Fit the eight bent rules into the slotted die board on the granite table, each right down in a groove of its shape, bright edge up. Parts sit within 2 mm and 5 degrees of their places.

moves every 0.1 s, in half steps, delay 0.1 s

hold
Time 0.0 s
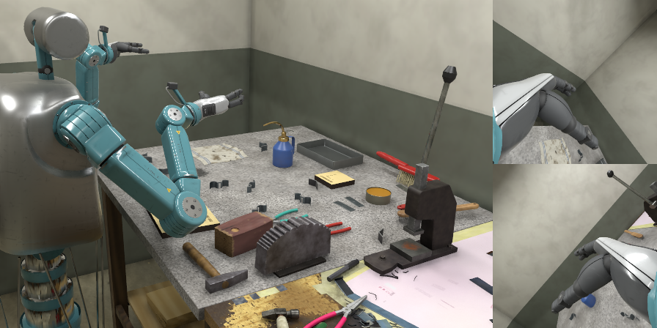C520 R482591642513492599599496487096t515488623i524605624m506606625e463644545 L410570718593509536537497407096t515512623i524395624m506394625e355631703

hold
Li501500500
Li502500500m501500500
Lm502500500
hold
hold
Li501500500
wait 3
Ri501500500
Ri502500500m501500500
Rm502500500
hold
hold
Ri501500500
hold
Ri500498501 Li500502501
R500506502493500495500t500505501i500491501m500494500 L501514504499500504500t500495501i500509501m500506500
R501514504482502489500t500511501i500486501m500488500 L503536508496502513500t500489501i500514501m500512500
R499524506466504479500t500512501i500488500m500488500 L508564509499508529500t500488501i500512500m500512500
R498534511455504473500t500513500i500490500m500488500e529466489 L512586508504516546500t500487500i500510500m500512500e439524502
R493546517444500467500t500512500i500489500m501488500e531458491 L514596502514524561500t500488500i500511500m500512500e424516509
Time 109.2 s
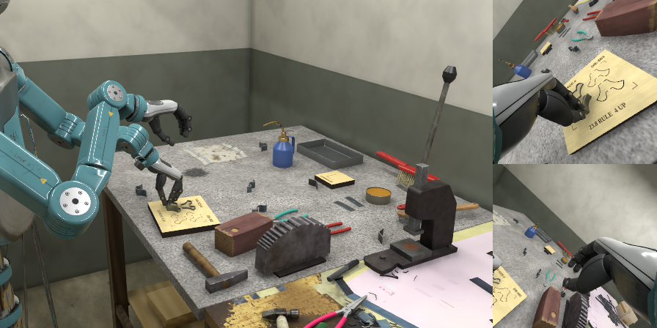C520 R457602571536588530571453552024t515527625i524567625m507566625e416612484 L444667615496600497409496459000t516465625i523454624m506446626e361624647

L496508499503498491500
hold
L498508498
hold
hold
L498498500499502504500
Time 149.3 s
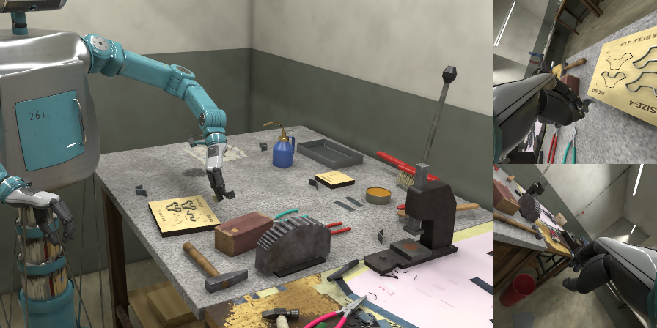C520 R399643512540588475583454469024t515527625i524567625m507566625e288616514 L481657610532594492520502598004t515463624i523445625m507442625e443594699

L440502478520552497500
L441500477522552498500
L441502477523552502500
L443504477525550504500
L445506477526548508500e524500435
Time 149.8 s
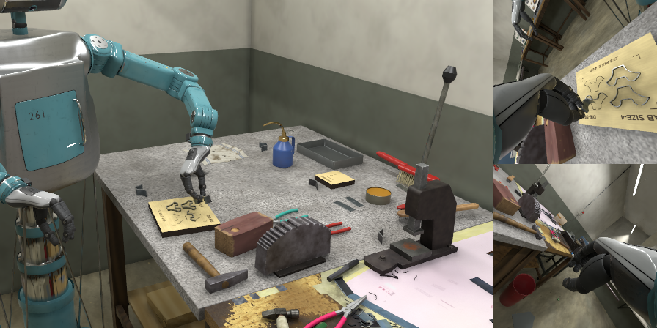C520 R399643512540588475583454469024t515527625i524567625m507566625e288616514 L465657604531595495562484577004t515463624i523445625m507442625e448595689

L445506477526548510500
L448510478526546510500
L454516481524542510500
L467524485520530509500
L478530491513518508500
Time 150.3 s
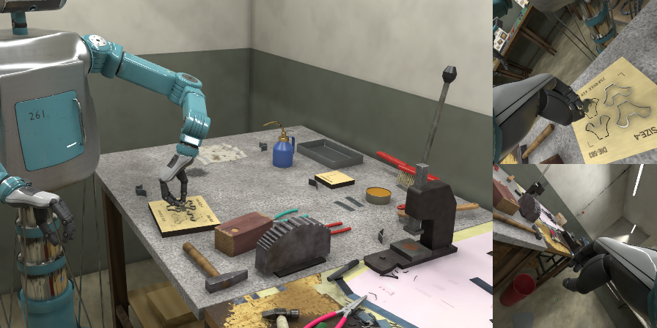C520 R399643512540588475583454469024t515527625i524567625m507566625e288616514 L452660600523597505588477541004t515463624i523445625m507442625e451597671

L489522496507508505500
L496510499502504502500
hold
hold
L504510501498502502500
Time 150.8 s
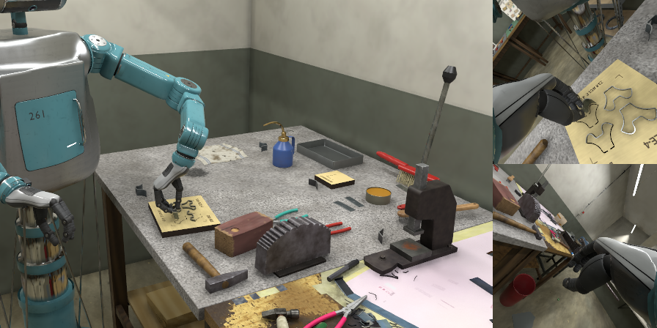C520 R399643512540588475583454469024t515527625i524567625m507566625e288616514 L449664599521597508591477534004t515463624i523445625m507442625e450598668

L506518501495504505500
L504516499497504505500
L500508498
L498504498
L498502498
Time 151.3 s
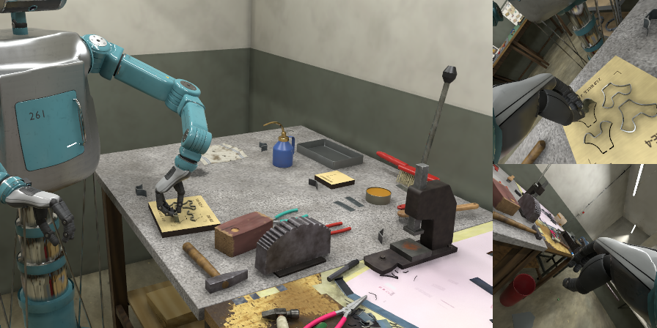C520 R399643512540588475583454469024t515527625i524567625m507566625e288616514 L450667599519598506593480533004t515463624i523445625m507442625e450600667

L496502499
L496502501
L496502499
L497502496
L497500494
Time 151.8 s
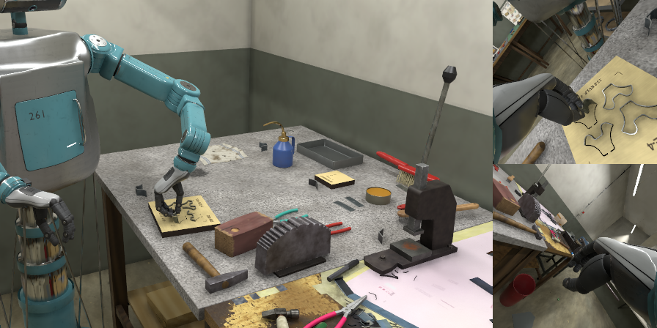C520 R399643512540588475583454469024t515527625i524567625m507566625e288616514 L449667598519598506592480533004t515463624i523445625m507443625e450600667

hold
L498500500500498500500
L499502504500496500500
L501502506500502500500
L503502506498512500500
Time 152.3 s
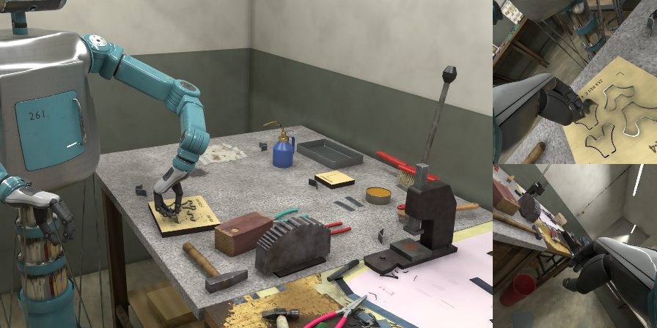C520 R399643512540588475583454469024t515527625i524567625m507566625e288616514 L449667598519598506592480534004t515463624i523445625m507442625e450600667

L506502501499508504500
L508502497497498509500
L508502499496490511500
L506502501494486513500t501494498i500501499
L505502503493498517500
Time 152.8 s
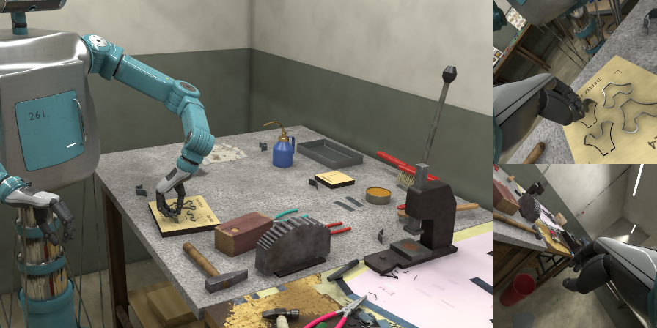C520 R399643512540588475583454469024t515527625i524567625m507566625e288616514 L450668599513599504593487534004t515463624i523445625m507443625e449601667

L505502503493512519500
L507504503493510519500
L507504503495498517500
Lm499505498
L502500502498498502500
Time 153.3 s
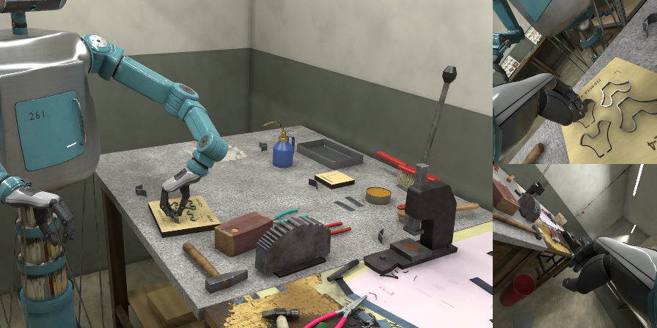C520 R399643512540588475583454469024t515527625i524567625m507566625e288616514 L451668599497600498594504533004t516463624i523444625m507443625e448603665

hold
Lt500493498i500502500
hold
L500504500
L500508500
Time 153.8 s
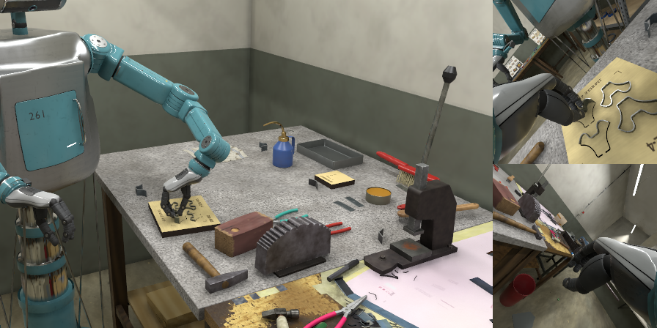C520 R399643512540588475583454469024t515527625i524567625m507566625e288616514 L451668599496600498594504533004t516463624i523445625m506443625e448603666

L500510500
L500508500
L500506500t500496499m500502499
Lt501500500i500499500m500501500
Lt500501500m500499500
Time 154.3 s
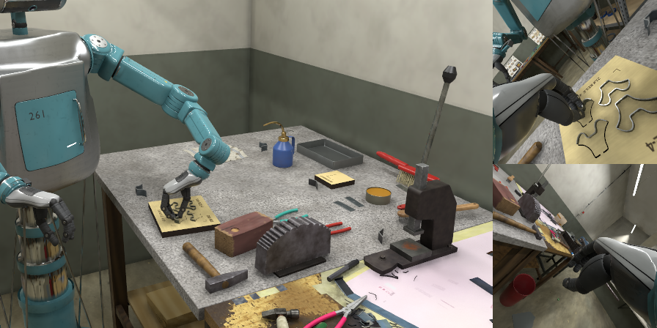C520 R399643512540588475583454469024t515527625i524567625m507566625e288616514 L451670599496600498594504533004t516463624i523445625m506442625e448604665

Lt500502500i500498500m500498500
Lt500503500i500498500m500498500
Lt500504500i500497500m500497500
Lt500504500i500497500
Lt500504500
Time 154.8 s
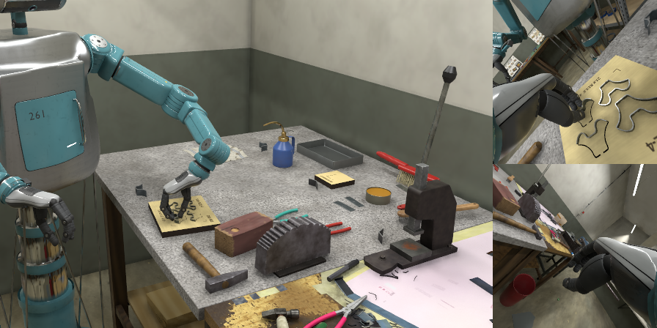C520 R399643512540588475583454469024t515527625i524567625m507566625e288616514 L451670599497600498594504533010t516465624i523441625m507439625e448604665

L500490500t500508501i500494500m500496500
L500474500t500510501i500494500m500496500
L500450500498500498500t500506501
L498432500495500495500t500501500e515468528
L498428500492500487500m500499500
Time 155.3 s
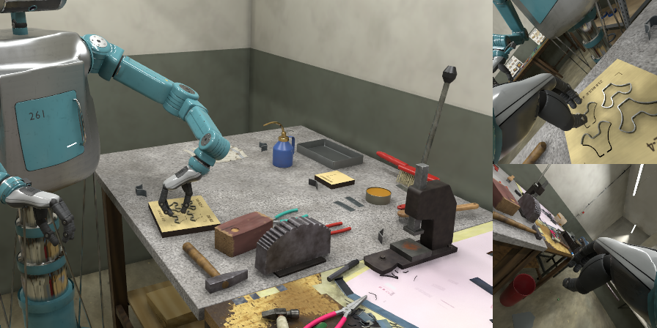C520 R399643512540588475583454469024t515527625i524567625m507566625e288616514 L451663599498600497594503533025t515474625i523434625m507434625e450600669

L496436503486500478500
L496454503484500474500
L496472503484500478500
L498488500489500486500
L498496500
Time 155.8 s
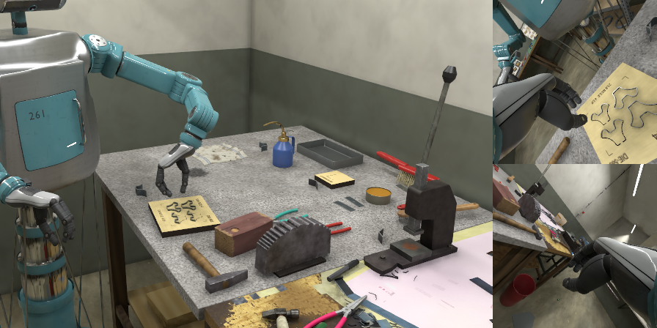C520 R399643512540588475583454469024t515527625i524567625m507566625e288616514 L451651599516598485594490533024t516473624i523434625m507434625e450595679

hold
hold
hold
B498502501
B490507502
L500500502 B479514505
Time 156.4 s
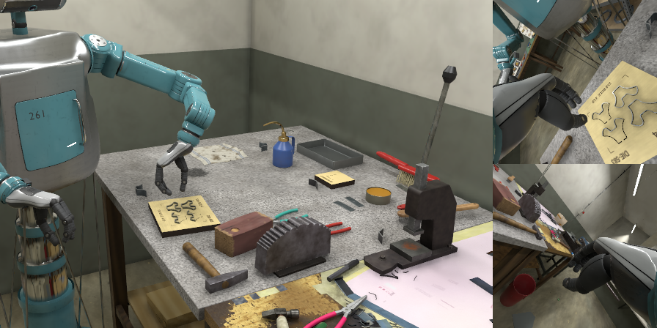C520 R399643513540589476583454469024t515527625i524567625m507566625e287616516 L451650601517597484594489534024t516473624i523434625m507434625e449595682

B469522507
B461529509
B454533511
B450535512
B449536512
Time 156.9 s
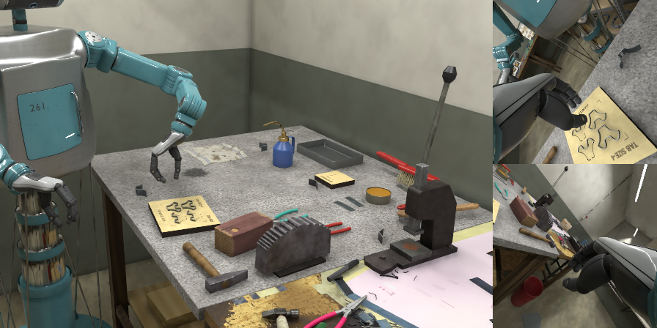C520 R392643540541588477584454473024t515527625i524567625m507566625e281616539 L441650630518597485592489537024t516473624i523434625m507434625e437595710

B451535511
B455532510
B462527509
B470522507
B480515505
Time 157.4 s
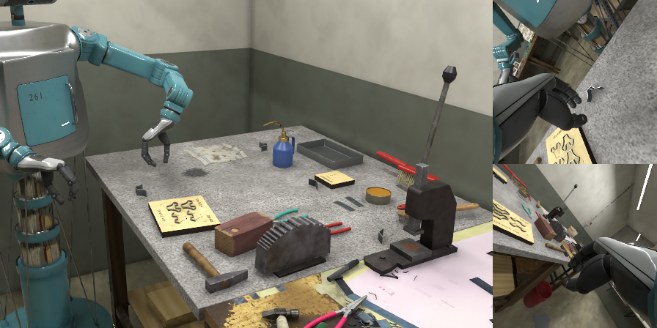C520 R384643569542588478585454476024t515527625i524567625m507566625e273616563 L429650660519597485591489540024t516473624i523434625m507434625e423595740

B490507502
L503502495500500500500 B494504501
B490509503
B480518506
L497498509 B469527508
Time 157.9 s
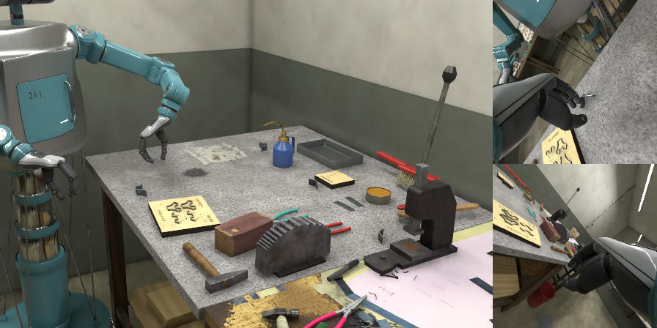C520 R382643576542589479586454476024t515527625i524567625m507566625e271616570 L427651668519597486590489542024t516473624i523434625m507434625e418595749

B460534510
B455538511
B453540512
B452541513
B454539512
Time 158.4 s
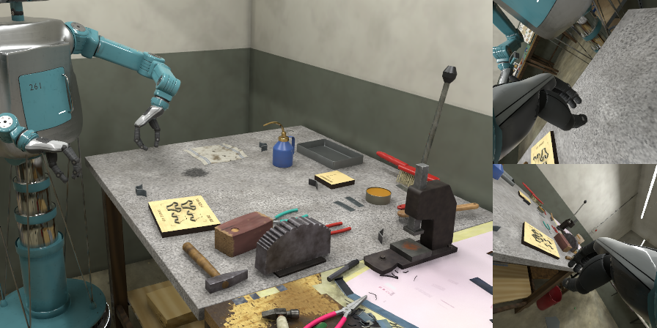C520 R374643609543588481587454480024t515527625i524567625m507566625e264616598 L414650703519597486588489545024t516473624i523434625m507434625e403595783

B459535510
B466529509
B474522507
B484514505
B493507502
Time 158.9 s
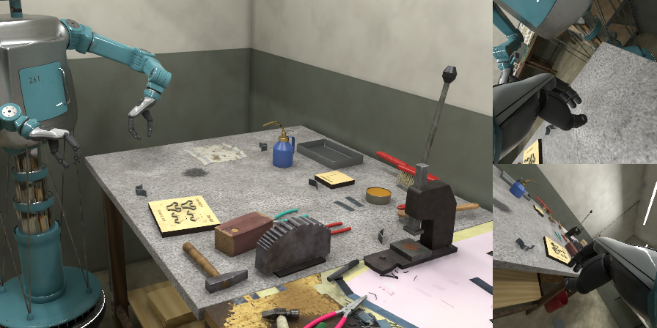C520 R367643633543588482587454483024t515527625i524567625m507566625e258616617 L405650727520597486587489548024t516473624i523434625m507434625e391595806

B496509502
B493520504
B487535507
B482546510
B480552511
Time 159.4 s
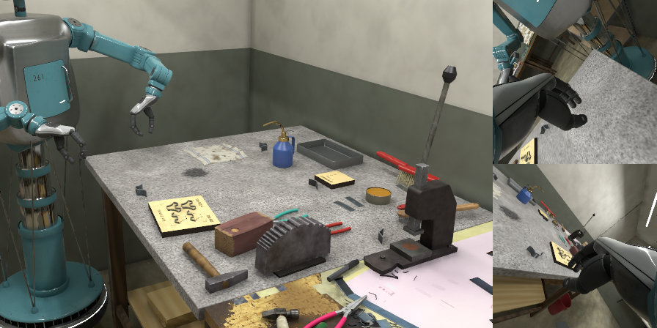C520 R370643648544588483588454485024t515527625i524567625m507566625e260616631 L405650744520597487586489550024t516473624i523434625m507434625e390595823

B481550510
B483543509
B488531507
B494516503
B500508501
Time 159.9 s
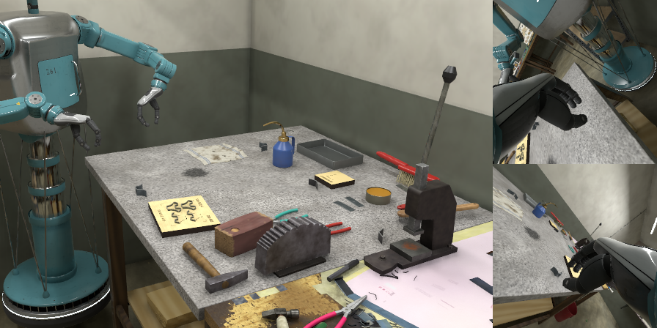C520 R373642673544588484588454488024t515527625i524567625m507566625e264616652 L406650770521597487584489552024t516473624i523434625m507434625e388595848

B504515503
B506530506
B508544509
B509552510
B509552510
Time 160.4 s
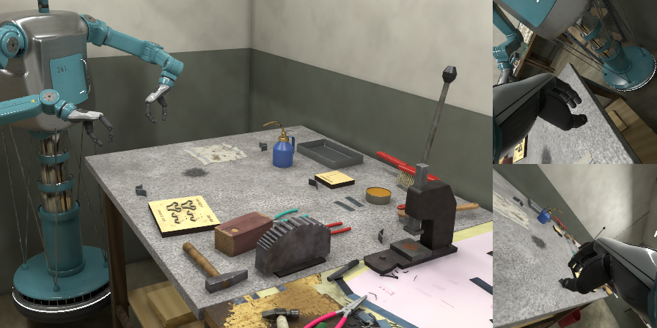C520 R385643690544588485588454490024t515527625i524567625m507566625e276616666 L415650787521597488583489554024t516473624i523434625m507434625e395595865

B508545509
B506532506
B503515503
B503505501
B508507502
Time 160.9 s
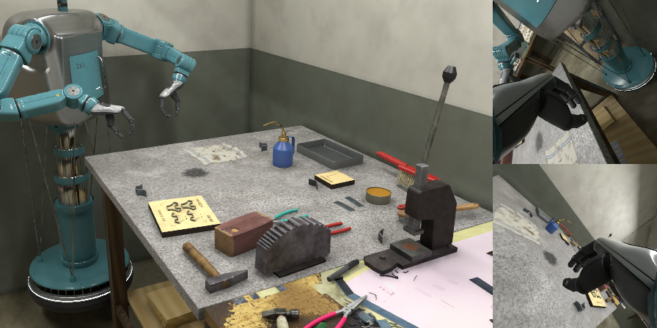C520 R394643704545588486588454491024t515527625i524567625m507566625e286616679 L422650802521597488582489556024t516473624i523434625m507434625e401595880

B517516505
B525525507
B532532509
B538538510
B542542511
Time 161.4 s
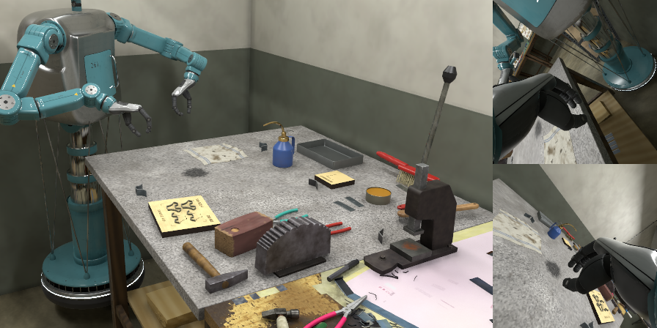C520 R414643715545588487589454494024t515527625i524567625m507566625e307616687 L440650813521597489580489558024t516473624i523434625m507434625e417595891

B544545512
B546547513
B546547513
B544545512
B541542511
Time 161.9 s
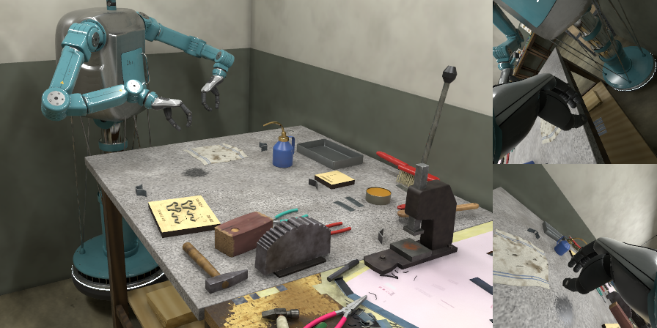C520 R449643737545588489589454498024t515527625i524567625m507566625e343616703 L470650836522597490578489562024t516473624i523434625m507434625e443595913

B537537510
B532532509
B525525507
B518518505
B510510503
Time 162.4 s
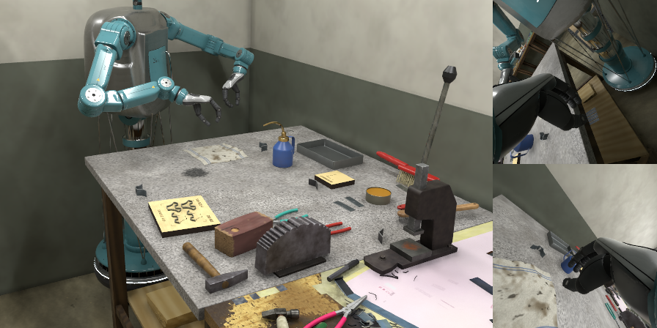C520 R471643752546589491589454501024t515527625i524567625m507566625e366616715 L489651852522597491576489564024t516473624i523434625m507434625e459595927

hold
hold
hold
hold
hold
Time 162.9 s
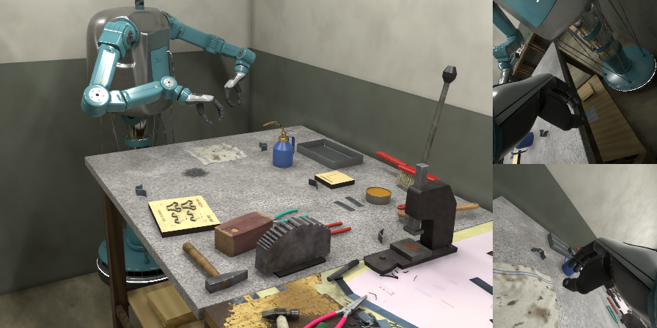C520 R471643752546588491589454501024t515527625i524567625m507566625e367616716 L489650853522597491576489564024t516473624i523434625m507434625e460595928

hold
hold
R521506507501498504500
R549512514500498510500
R579516521501496516500
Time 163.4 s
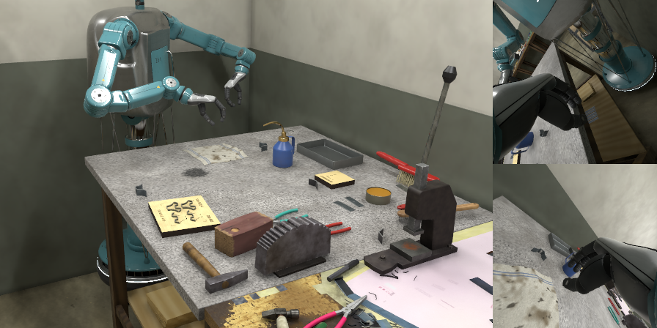C520 R476644754543590491590457501024t515527625i524567625m507566625e372618717 L489650853522597491576489564024t516473624i523434625m507434625e460595928

R598518526502494522500
R612518530502492526500
R619518535503490530500
R624522536505490532500
R623526534505492532500
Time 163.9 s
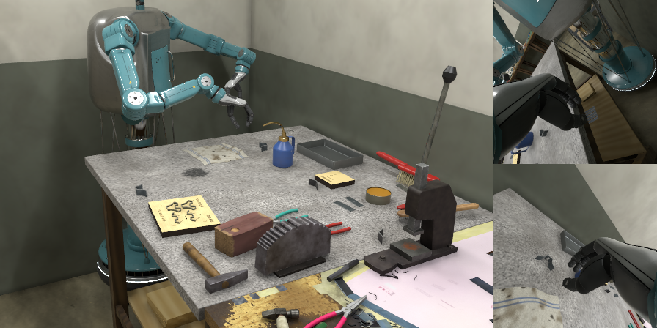C520 R504650761521598496598480507024t515527625i524567625m507566625e407620727 L489650853522597491576489564024t516473624i523434625m507434625e460595928

R613530532505492530500
R598534528505494528500
R566540519503496518500
R536542510502498510500
R512530502
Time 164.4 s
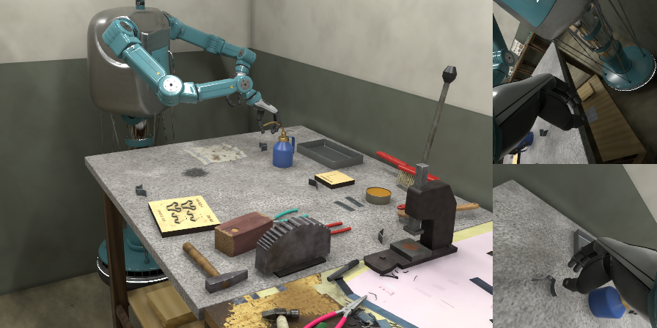C520 R525659767500600500599500512024t515527625i524567625m507566625e431611744 L489650853522597491576489564024t516473624i523434625m507434625e460595928

hold
hold
hold
R495516509
R490530516
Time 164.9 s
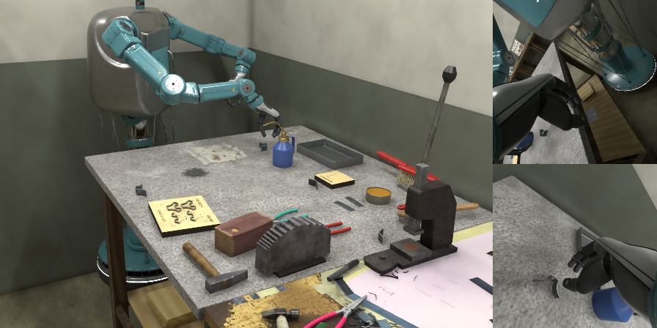C520 R525661768500600500599500511024t515527625i524567625m507566625e431612745 L489650853522597491576489564024t516473624i523434625m507434625e460595928

R488542516
R492544512
R497538507
R498528502t500503500i500497500m500497500
R498516500t500505500i500495500m500495500
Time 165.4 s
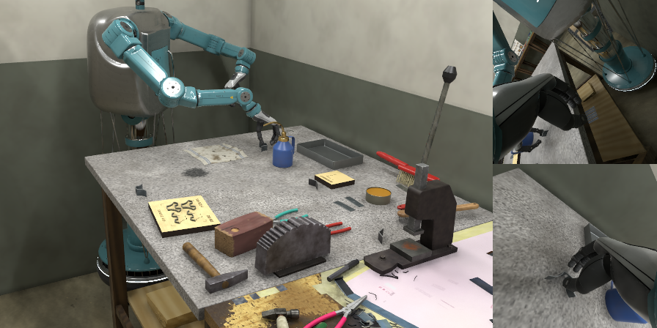C520 R523671771500600500599500511022t515528625i524566626m507565625e430615748 L489650853522597491576489564024t516473624i523434625m507434625e460595928

Rt500505500i500495500m500495500
Rt500505500i500494500m500495500
Rt500505500i500494500m500495500
Rt500505500i500494500m500494500
Rt500505500i500494500m500494500
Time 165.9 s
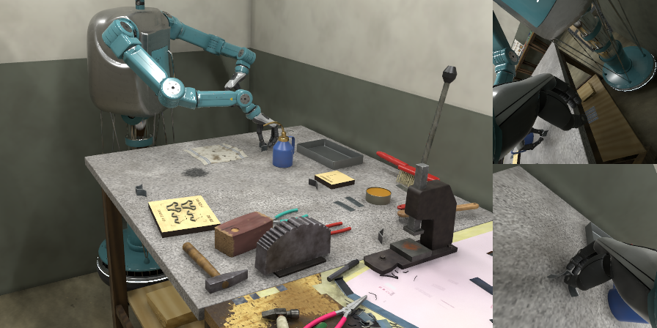C520 R523672771500600500599500511006t515536625i524557626m507557626e430615748 L489650853522597491576489564024t516473624i523434625m507434625e460595928

Rt500505500i500494500m500494500
Rt500505500
R500494500t500502499i499498499m500499499
R500488500t500506497i499497498m499497498
R502476500t501508496i499496498m499496497
